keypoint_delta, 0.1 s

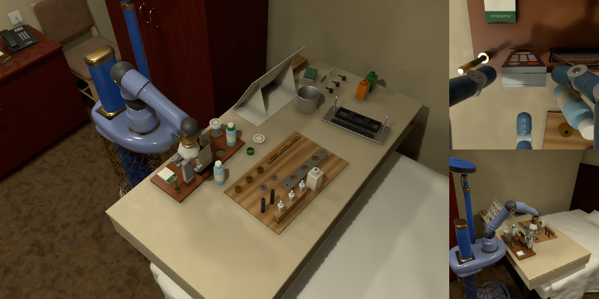R -219 1294 1095, -13 98 13, 94 8 33, 64, tips 0 -41 147, 35 20 147, -34 20 147. Base. Camera 2332, -4 74 67, 100 5 0

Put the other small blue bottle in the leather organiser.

R510481504506501505500500494t500503500i497498500m502499500 B500500500
